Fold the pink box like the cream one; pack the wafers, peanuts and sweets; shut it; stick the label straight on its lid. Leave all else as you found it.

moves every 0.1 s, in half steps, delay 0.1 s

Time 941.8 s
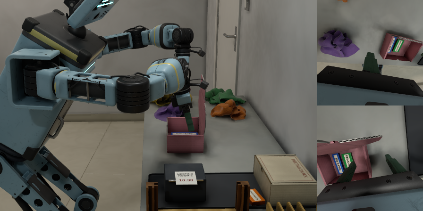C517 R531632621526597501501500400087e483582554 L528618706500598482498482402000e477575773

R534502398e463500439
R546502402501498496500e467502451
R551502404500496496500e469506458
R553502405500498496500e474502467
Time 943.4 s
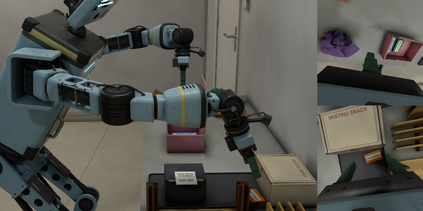C517 R571639540536593503507500400087e473585538 L528618706500598482498482402000e477575773

R503546499
R501524503
hold
R500500500
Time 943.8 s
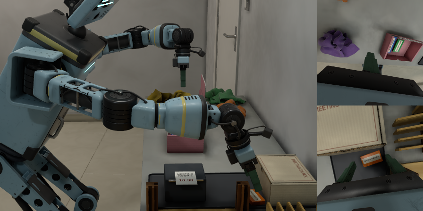C517 R572647539537593503507500400087e474589540 L528618706500598482498482402000e477575773

hold
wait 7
R502526501
R502550501
R502548501
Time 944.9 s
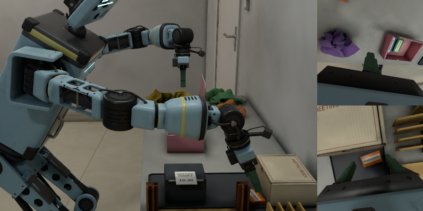C517 R572648539537593502507500400087e474590541 L528618706500598482498482402000e477575773

R502528501501498498500
R500520500
R499518497500500500500
R500512500
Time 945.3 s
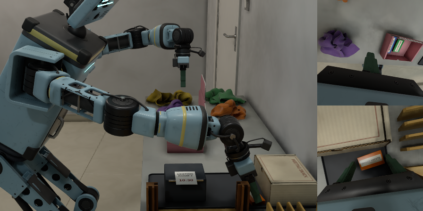C517 R572656539537593503508500400087e475594543 L528618706500598482498482402000e477575773

hold
hold
R500500500500500500497
hold
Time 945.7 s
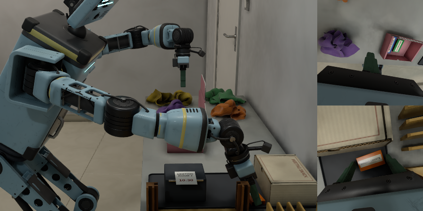C517 R572658539537593503508500400087e475595543 L528618706500598482498482402000e477575773

R500500500500500500497
R500500500500500500497
hold
R500500500500500500497
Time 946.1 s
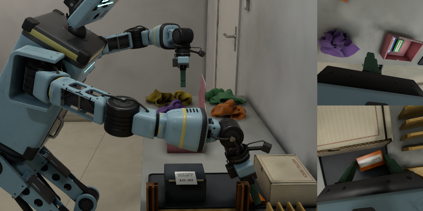C517 R572658539537593503508500400081e475595543 L528618706500598482498482402000e477575773

hold
R500500500500500500497
hold
R500502500500500500497
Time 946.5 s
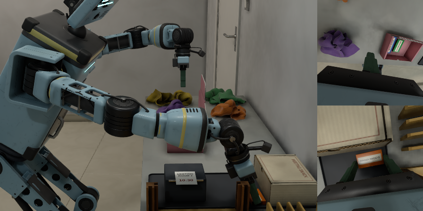C517 R572658539537593503508500400075e475595543 L528618706500598482498482402000e477575773

hold
R500502500500500500497
hold
R500502500500500500497
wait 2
R493456506
R487412512
R486386514500498500500e483444466
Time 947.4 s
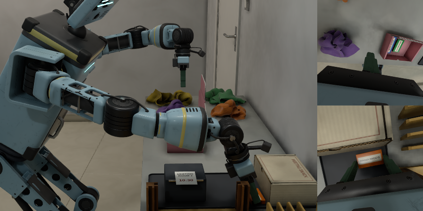C517 R571655540537593503508500400073e474594542 L528618706500598482498482402000e477575773

R484396520500494500500e488448474
R472430545500482500500e481468471
R458470572502468501500e473490469
R450490582502462501500
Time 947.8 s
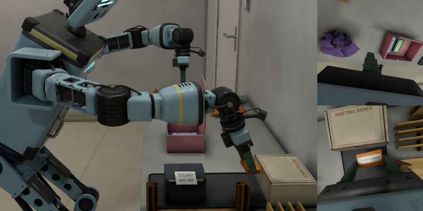C517 R567634546537593505514500401073e470584534 L528618706500598482498482402000e477575773

R449496585500460500500
R448500587500460500500
R448502587500460500500
R449502585501462503500e492498493
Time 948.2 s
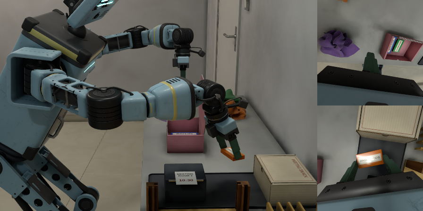C517 R556633564534593515542499409073e465585529 L528618706500598482498482402000e477575773

R449500585501462503500
R449498583500460500500
R449498585500460500500
R449500585502462501500
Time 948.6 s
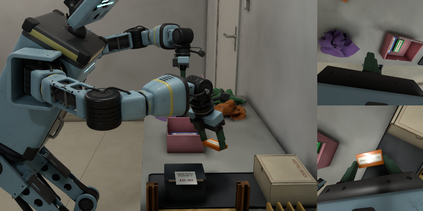C517 R545633583528593524566499425073e464585529 L528618706500598482498482402000e477575773

R449500585502462501500
R449500585500460500500e515500516
R450500586500460500500e521498523
R461500588500462500500e532500535
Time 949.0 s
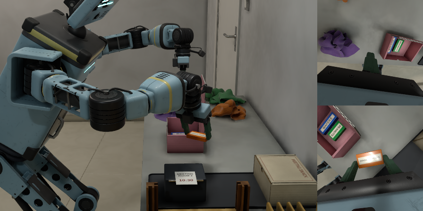C517 R534633601520593532585500447073e467586531 L528618706500598482498482402000e477575773

R470500591499462502500e537502544
R481500595500462500500
R489504596502462501500
R494514596502462501500
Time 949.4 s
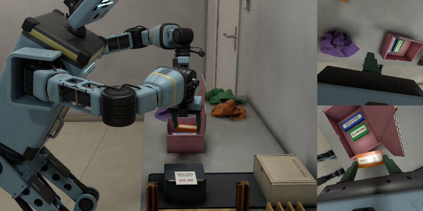C517 R528633621510593536597500474073e475586541 L528618706500598482498482402000e477575773

R495528586500466500500
R496558556500478500500e520526548
R498584523e503538520
R501586503e495540507
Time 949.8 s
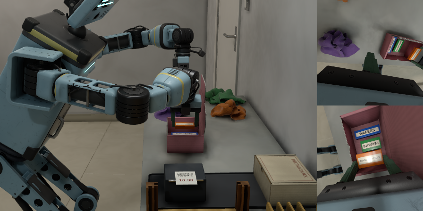C517 R527640639500593537600500498073e482591555 L528618706500598482498482402000e477575773

R501572498
R500554500
R500540500500500500506
R501520498
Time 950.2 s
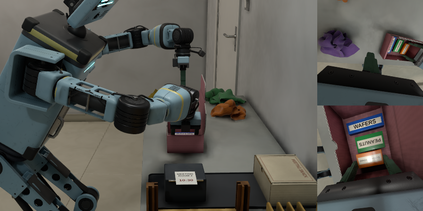C517 R526656640500593537600500498073e481598556 L528618706500598482498482402000e477575773

hold
R500500500
hold
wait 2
R500468500 L502494494500516496540
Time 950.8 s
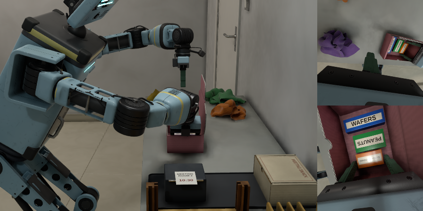C517 R527658640500593537600500498079e481600557 L528618706500598482498482402000e477575773

R500436500 L505488491498530493540
R500420500e507454492 L506486489497536490534
R501422498500500500497e507456494 L505486487497536490500
R500422496 L505486487497536490500
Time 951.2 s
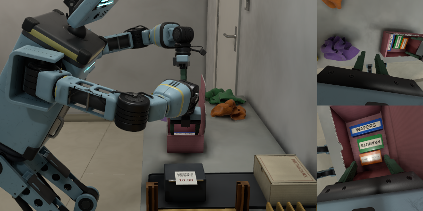C517 R527647640501593537600500498079e482594556 L528616704501598481479482404037e478575773

R498424489500502500497 L507486488498536489500
R498428478497504501497 L507486488498536489500
R494432470497504501500 L508486486497536490500
R495434462499506502497 L508486484497536490500
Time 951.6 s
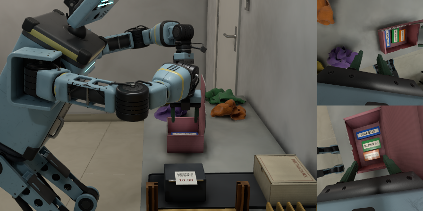C517 R526631637501593537600500497073e482586553 L530613702503598478453482414042e479574772

R497436458499506502500e488462474 L511486483497536490500
R504438456497506501497 L514486480497536490500
R512440457497508503500 L516488474497534490500e516490480
R531450463497508503497 L520488469497534490500
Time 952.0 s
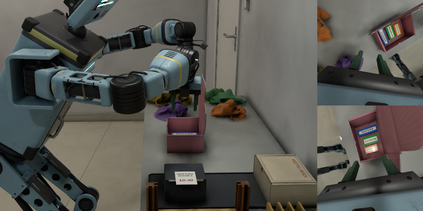C517 R526617628502593536600501492067e479579547 L532610698504597475430485430042e481574769

R548460469497508501500 L525486469497536490500
R553474477497508501497 L525488467497536490500
R551482483497506501500 L525488467495536490500
R545492487497506501497 L525492469495536490500
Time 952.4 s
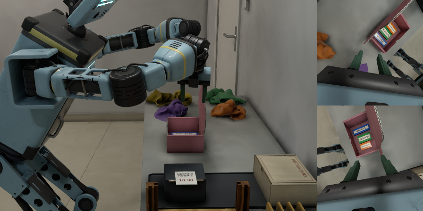C517 R533608622502594534599502487061e480574549 L536608692503596472415488449042e485573763

R539502493500506500500 L523498472497534490500
R527512497500504500497 L519510479498534489500
R516518502498502499500 L516520487497530490500
R507514503498502499497 L510516495498518495500
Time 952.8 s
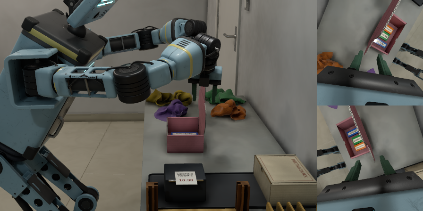C517 R543608619503594533598503482055e483574554 L542607685503595468403495477042e489574758

hold
R499500502500500500497 L500500500
hold
R500500500500500500497
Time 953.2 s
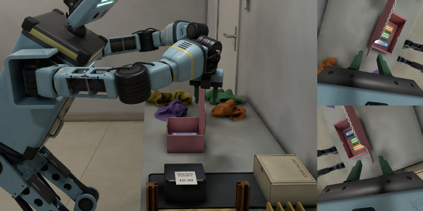C517 R544609620503595532598503482049e483574555 L543609684502594467401497485042e490576757

hold
R500500500500500500497
hold
R500500500500500500497
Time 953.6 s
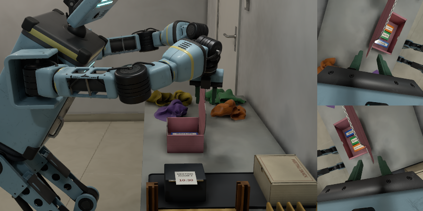C517 R544609620503595532598503482043e483574555 L543609684502594467401497485042e490576757

hold
R500504500 L500506500
R500526500 L501526498
R500548500e498518493 L503548499
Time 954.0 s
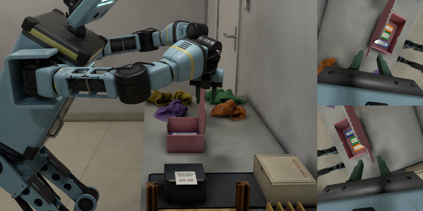C517 R544610620503595532598503482040e483574555 L543609684502594467401497485042e489576757

R502558501 L502558501e498518506
R502552501 L502552501
R500530500 L502528501
R499510497500502500500 L500512500
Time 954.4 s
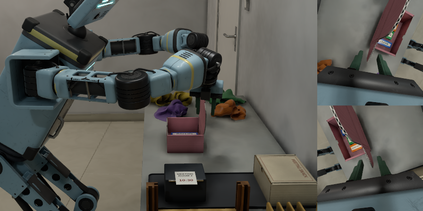C517 R544621620503595532598503482040e483579554 L543620684502594467401497485042e489580758

hold
R500500500500500500460 L500500500502500501460
L500500500
hold
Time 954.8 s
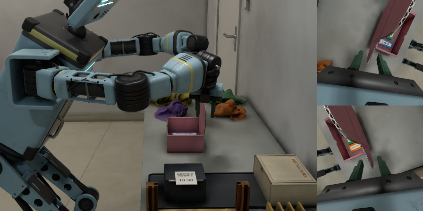C517 R544622620503595532598503481038e483580553 L543622684502595468401497485040e489581758

hold
hold
hold
R498500499500502500500 L498500499501498498500
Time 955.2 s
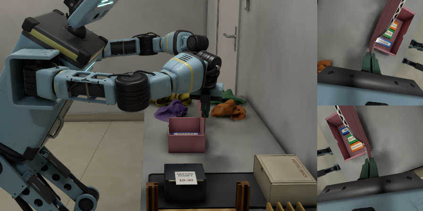C517 R544622620503595532598503481002e483580553 L543622684502595468401496485002e489581757

R494500500501510498500 L494500500500492496500
R489500502499518497500 L490500498500484496500
R486500503499520497500 L486500497500480496500
R486500503499522497500 L486498497501478496500
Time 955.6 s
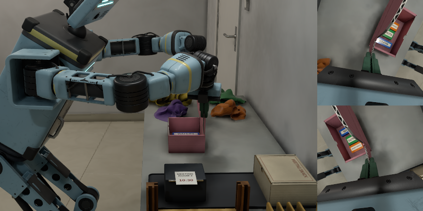C517 R543622620507595532597501475002e481580551 L542622684505595468402498479002e488581759

R488500504498528499500 L487498495501472498500
R487500506499534502500 L489500494500464500500
R487502506499538502500 L489500494500462500500
R488500508499540502500 L490498492500462500500
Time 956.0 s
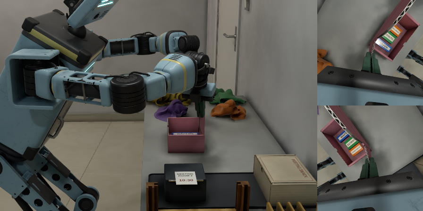C517 R540622621515594530590500456002e480580548 L539622683513595470409500459002e487580762

R488500508499540502500e500486500 L490498492500460500500
R490502509499538502500 L491498490500460500500e500488500
R491502507499538502500 L491498490501462498500
R492502510499538502500 L491498490501462498500
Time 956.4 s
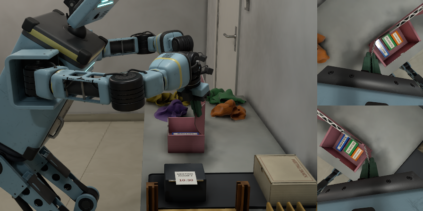C517 R537622622523594524573500431002e479577547 L537622682521595475425499434002e486579762

R492502510497538501500 L492500488498462499500
R492502510497540501500 L493500489498462499500
R492502510499540504500 L493498489500462500500
R494502511499538504500 L496498488500462500500
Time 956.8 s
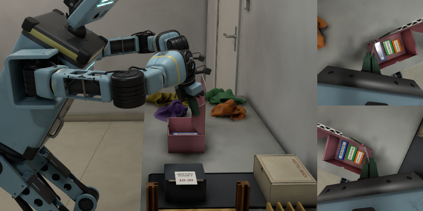C517 R536622625529594517550500413002e480576549 L535622680527595483446500416002e488578760

R496502511499538502500 L496498488500460500500e512488481
R496502511499540502500 L496500488498460499500
R498502512499540502500 L498500489498462499500
R499502515502538501518 L499500485496464499518
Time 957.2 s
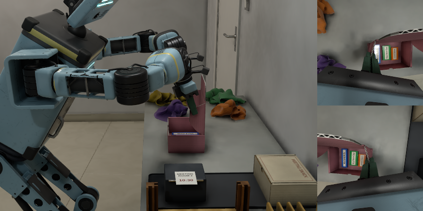C517 R535622627532594509527501404002e483575554 L534622677530595490470500405002e491576755

R500502522511530498500e506500513 L498498476487468495500
R499502532524522494515e499506497 L499498468475476493522
R501500530531518490500e494520483 L501500470467482492500
R503500525533516491500 L505500476467484492503
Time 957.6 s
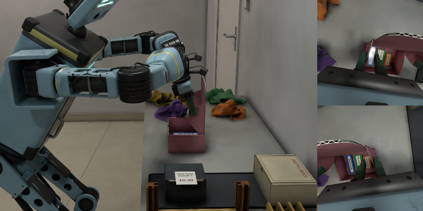C517 R535622632536593508500509400025e484575556 L534622672535593490496491400025e492578752

R504502517527512495500 L504502484472488494500
R504498512523508496500 L504498489479492494500
R503500510519506494500 L504500491481494495500e489510517
R503502510517506496503 L504502491482494496500
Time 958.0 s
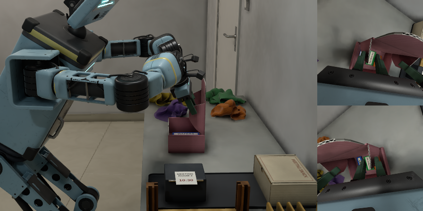C517 R535622635542588523491529405025e482581552 L534621669541588475505471404029e490583756

L502502494490498498500
R500500500504500500500 L497502501496502500500
R492494486504492500500 L492496514498508499500
R483484470504486500503 L483482528496514499504
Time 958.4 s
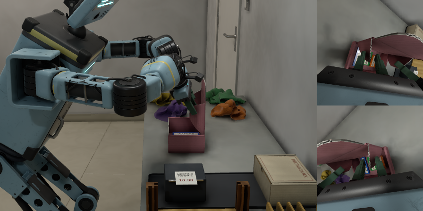C517 R536622636545585528489536407029e481583550 L535621668543585469507463407029e488584759

R481462454506482502500 L477452534497518501500
R487448444506482507500 L480426531501520509500
R506452445511488517500 L492412505502518518500
R523470451518496526468e484492479 L504410478501512526500e529448457
